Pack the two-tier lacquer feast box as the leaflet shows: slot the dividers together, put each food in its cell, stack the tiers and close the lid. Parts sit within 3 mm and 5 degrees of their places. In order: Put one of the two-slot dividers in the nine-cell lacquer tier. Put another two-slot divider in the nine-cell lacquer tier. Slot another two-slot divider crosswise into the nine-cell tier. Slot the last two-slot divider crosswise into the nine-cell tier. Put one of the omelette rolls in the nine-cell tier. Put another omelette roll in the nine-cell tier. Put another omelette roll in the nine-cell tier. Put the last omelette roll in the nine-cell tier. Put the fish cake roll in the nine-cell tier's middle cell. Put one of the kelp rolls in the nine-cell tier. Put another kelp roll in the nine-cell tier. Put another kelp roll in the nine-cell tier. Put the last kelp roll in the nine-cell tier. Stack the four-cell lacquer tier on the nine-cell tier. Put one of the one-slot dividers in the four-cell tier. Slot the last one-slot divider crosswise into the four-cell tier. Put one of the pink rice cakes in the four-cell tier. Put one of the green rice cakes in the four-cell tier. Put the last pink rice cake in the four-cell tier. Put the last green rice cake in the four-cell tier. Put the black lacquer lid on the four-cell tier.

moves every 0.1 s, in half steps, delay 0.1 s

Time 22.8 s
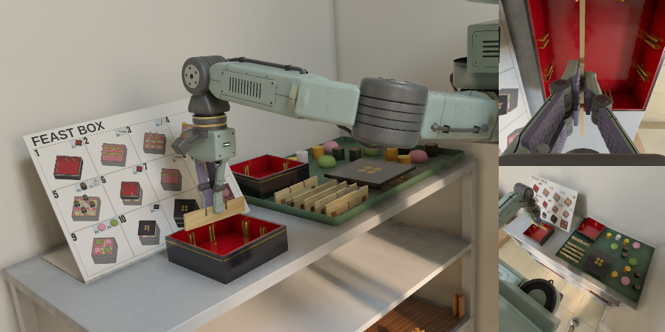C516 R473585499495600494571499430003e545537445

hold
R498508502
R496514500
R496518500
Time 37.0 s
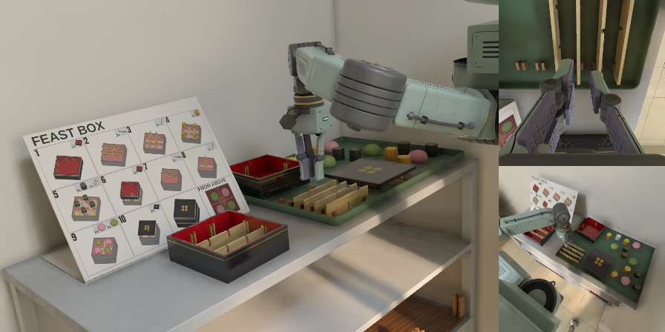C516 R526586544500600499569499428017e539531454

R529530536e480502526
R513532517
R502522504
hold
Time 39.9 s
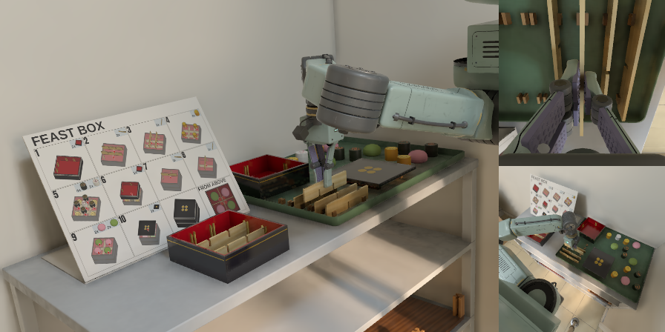C516 R531593550500600501570501428003e534532459

R463470461498462500500e528476474
R458476457498460502500e530478473
R456482455498460500500e528482476
R456486455498460500500e526486478
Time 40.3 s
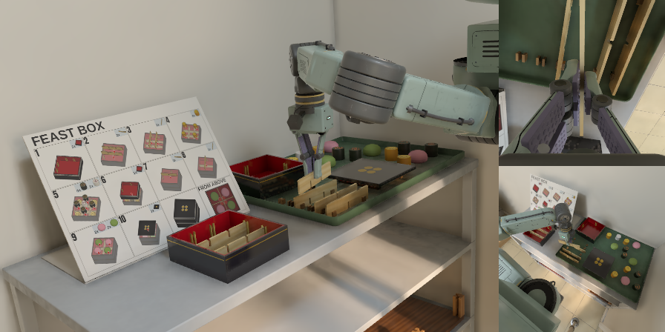C516 R524586543499600500585501448003e540528454

R454488456496460502500e524486478
R456490455496462502500e523486482
R456490453498462500500
R454490454498460500500
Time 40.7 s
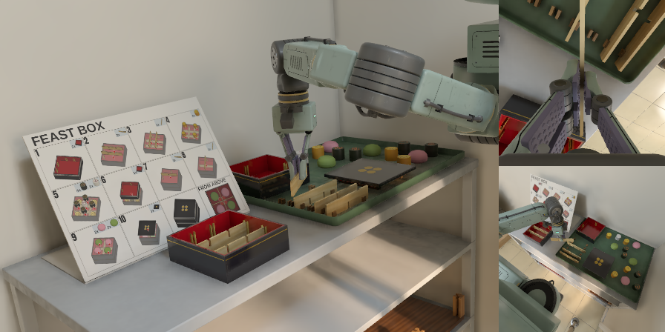C516 R515583533499600498597500475003e545525449

R454490456498460500500
R454490454496460500500e515486493
R456492453496460500500e515484493
R454492454496460500500e512486495
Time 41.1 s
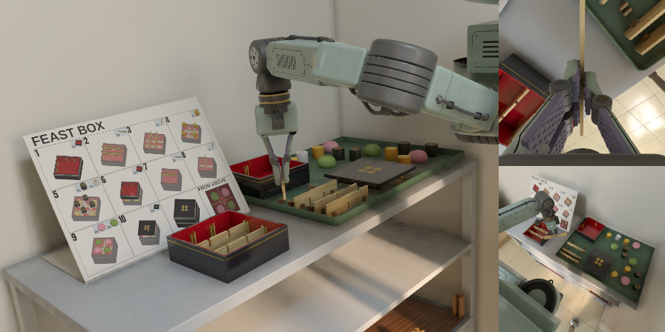C516 R505581524501600496600499503003e548524447

R454494454498460500500e510490495
R454494456498462500500
R456494455498462500500
R456496455498460500500
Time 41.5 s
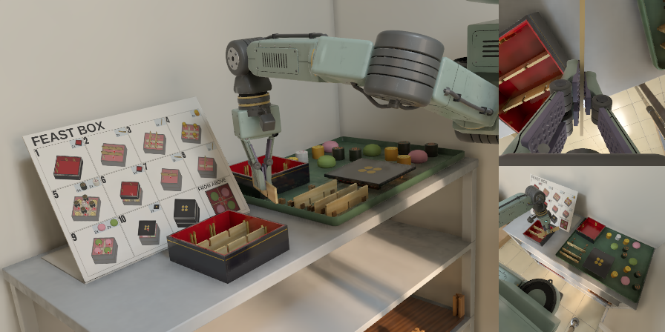C516 R496579514502600495595499532003e550522446

R454498454498460500500e500494504
R454502454496460500500e499492506
R459512459496462500500e494502504
R465522465498464500500e492508503
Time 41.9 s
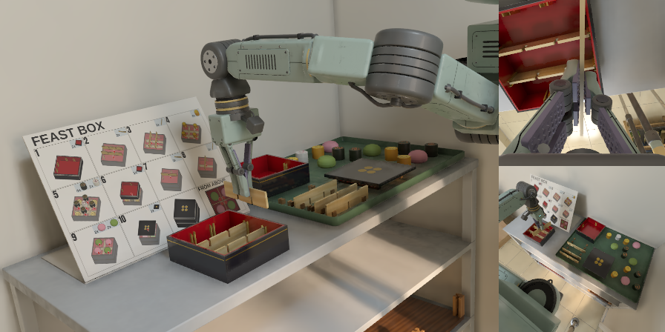C516 R486579504505600495582499558003e550521446

R478528478500476500500e494510500
R491526491
R500516500
hold
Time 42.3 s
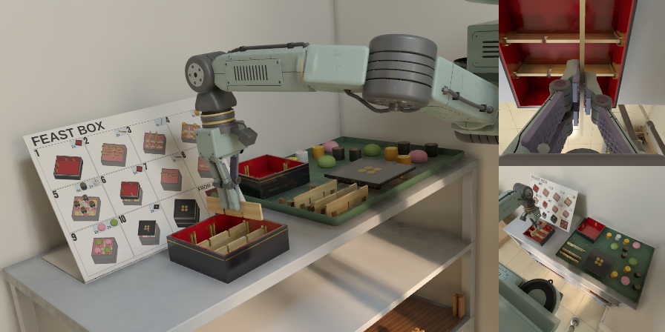C516 R481584499506600495570500571003e549523446

R500500500
hold
R500502500
R502506500
R504512500
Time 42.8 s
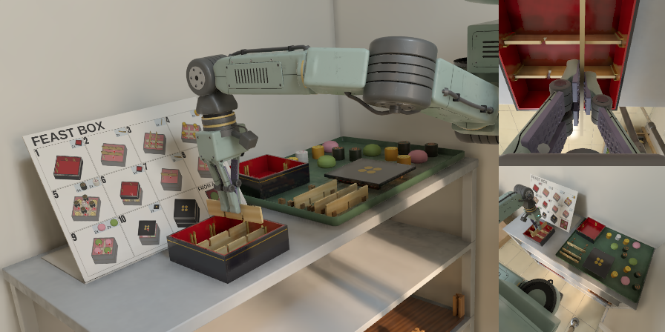C516 R482585499505600495570500571003e549524446

R504516498
R500518500
R498512502
R496508504
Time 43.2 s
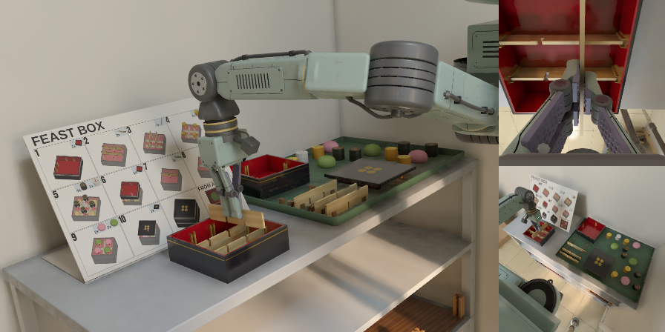C516 R482588499505600495570500571003e549525445

R498508502504500506500
R502516498511500511500
R502522498509500509500
R502526498e507510489
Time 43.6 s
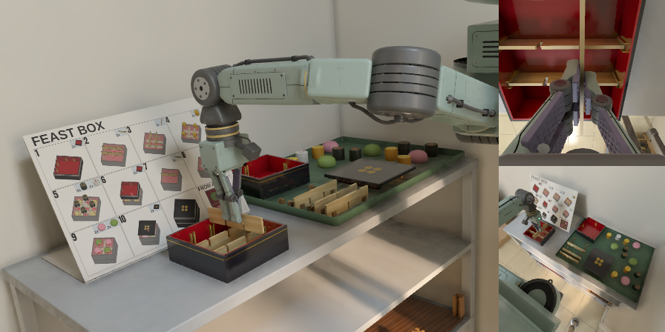C516 R482590499502600498571500571003e550527443

R500532500e500510496
R500536500e498514496
R500534500e498514496
R500528500e498510498
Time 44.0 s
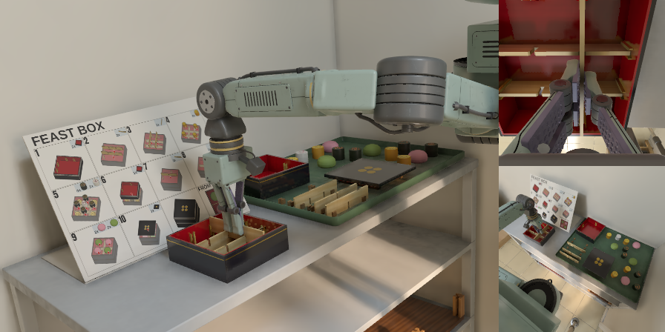C516 R482597499500600500571500571003e551530441

R500516500
hold
hold
hold
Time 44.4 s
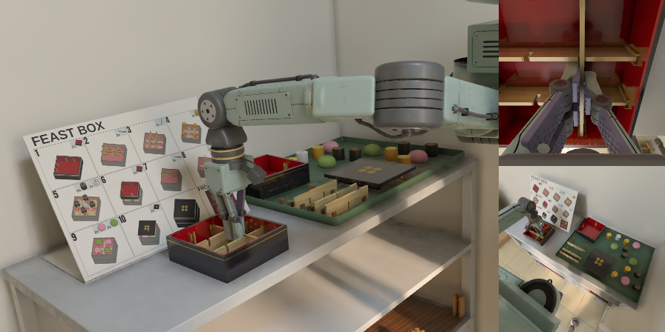C516 R482600499500600499571500571003e551531441

R502504500502500500510
R502502500502500500508
R500502500
hold
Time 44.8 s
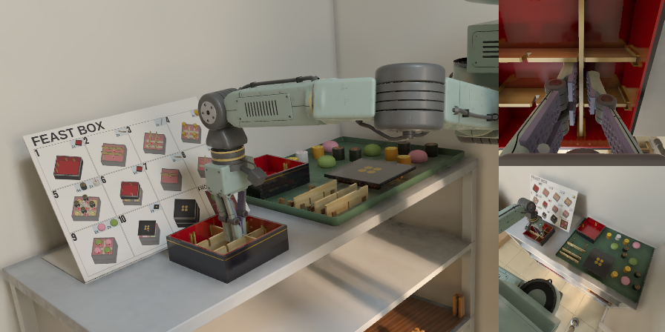C516 R482600499500600500571500571014e551532441

R500498500
R500486500
R500474500
R500460500
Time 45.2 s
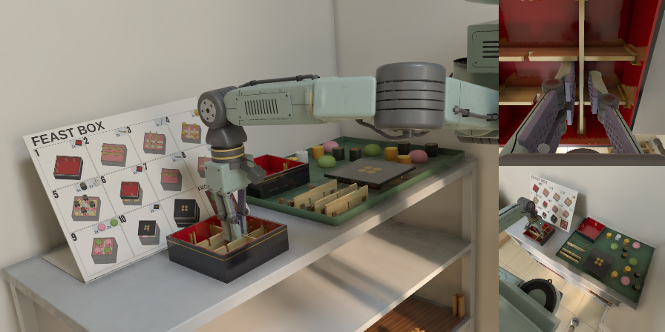C516 R482599499500600500571500571014e551532441

R502454502500496500503
R513456515498484500500
R525464532500470500500e498494504
R534476543500462500500e496498504
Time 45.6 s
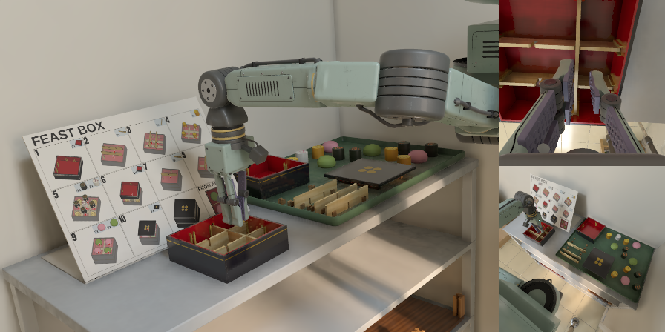C516 R484590501500600500565500576017e552528442

R538484547500460500500e497492506
R540490551500462500500e495490508
R540492551500462500500e489506507
R540496553502462498500
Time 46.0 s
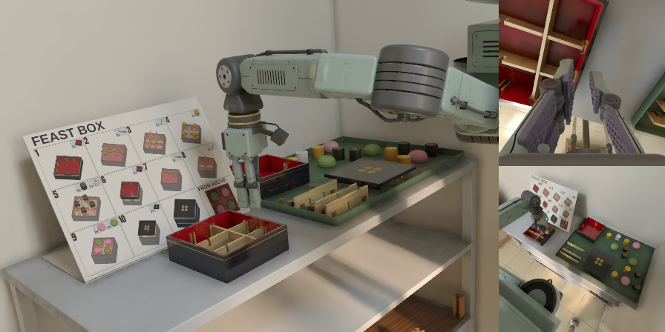C516 R492587511499600500541501591017e551526443

R540496551502462498500
R540498551500460500500e489490515
R540498551500460500500e481508514
R540498551502462500500e481506516
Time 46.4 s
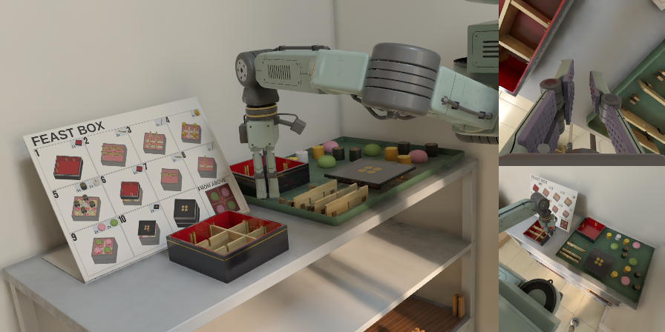C516 R500586522499600499514501599017e549526445

R540498549502462498500e484496519
R540498551500462498500e478506520
R540498551500462500500e474512522
R540500553500460500500e478498524
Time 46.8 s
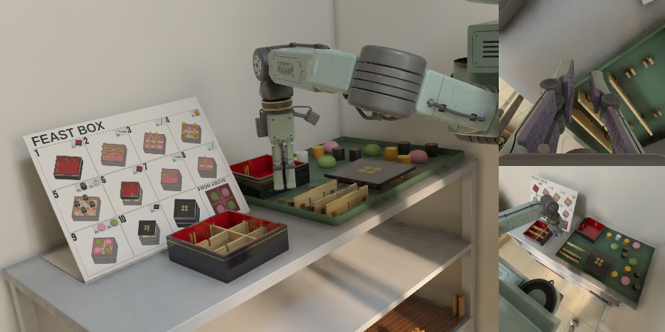C516 R509585533500600500486500599017e545526449

R540502551500460500500e482484530
R540502551500462500500e474502530
R540504551502462500500e471512533
R540506551502462500500
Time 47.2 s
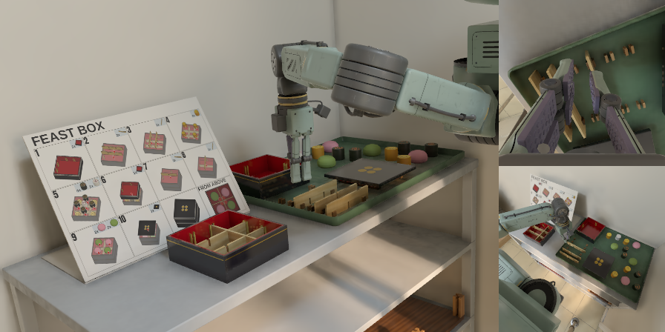C516 R517586544499600500459500591017e540526455

R540510549500460498500e475498536
R536518545500462498500e469518537
R531528540500464500500e473518532
R518530523500478500500
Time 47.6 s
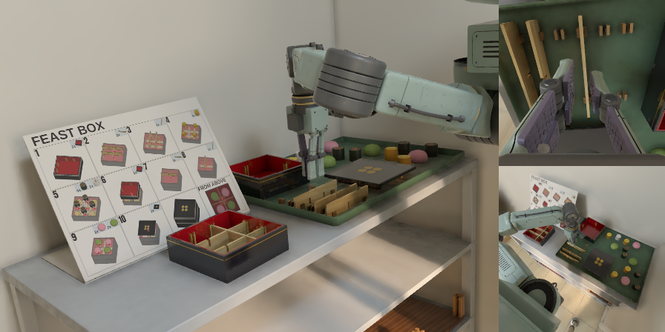C516 R525589554500600499435500576017e534527463

R507526507
R500516500
R500506500502500500500
hold
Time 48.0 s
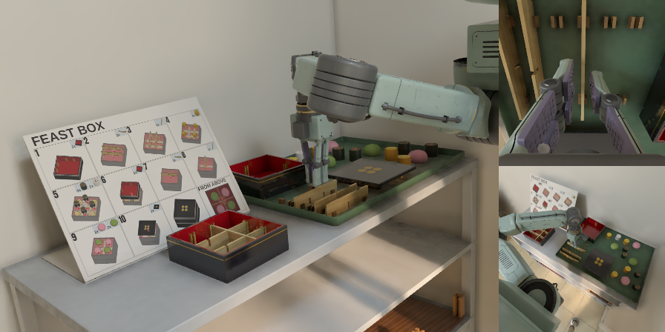C516 R527593555500600499430500572017e531529466

R500500500
R498504500
R498516502
R500530504
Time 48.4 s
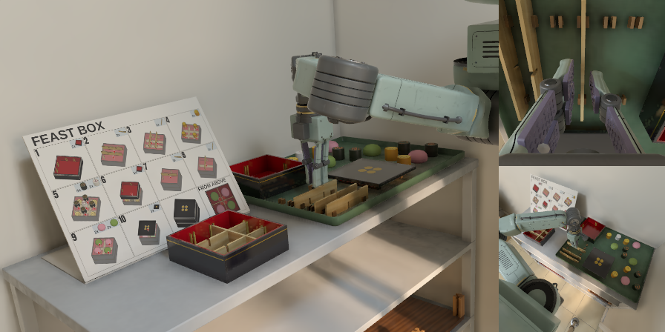C516 R526594556500600500430500572017e531530465

R502534502
R500528500
R500516500
hold
